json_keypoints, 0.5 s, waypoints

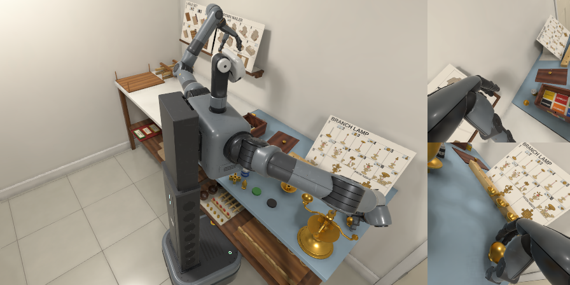R 543 -436 26, 0 -1 -100, 73 68 0, 59, tips 16 9 124, 27 85 125, 6 85 124, -13 40 66. L 399 549 496, 1 0 -100, -98 20 -1, 96, tips 17 13 122, 29 -106 123, 6 -107 125, -18 -107 121. Base. Camera -330 -707 966, 36 68 -63, 90 -43 5
{"right": {"points": [542.2, -435.7, 146.2, 513.9, -463.1, 26.3, 571.5, -409.6, 26.2], "thumb": [16.4, 9.5, 123.8], "index": [27.0, 84.6, 124.8], "middle": [5.6, 84.5, 124.2], "ring": [-13.1, 40.0, 66.2]}, "left": {"points": [398.2, 549.1, 616.0, 342.0, 560.3, 495.7, 455.7, 537.3, 496.3], "thumb": [16.9, 12.7, 121.9], "index": [29.1, -106.0, 123.5], "middle": [5.6, -106.9, 124.6], "ring": [-18.0, -107.0, 121.0]}, "base": [0.0, 0.0, 0.000]}

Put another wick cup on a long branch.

{"right": {"points": [542.4, -435.8, 146.1, 520.1, -457.4, 26.2, 565.4, -415.5, 26.1], "thumb": [16.5, 16.9, 123.8], "index": [26.6, 74.8, 124.8], "middle": [5.6, 74.5, 124.5], "ring": [-13.2, 40.2, 66.0]}, "left": {"points": [398.6, 548.9, 616.0, 342.1, 560.2, 495.8, 455.8, 537.2, 496.2], "thumb": [16.9, 12.6, 122.0]}, "base": [0.1, 0.0, 0.000]}
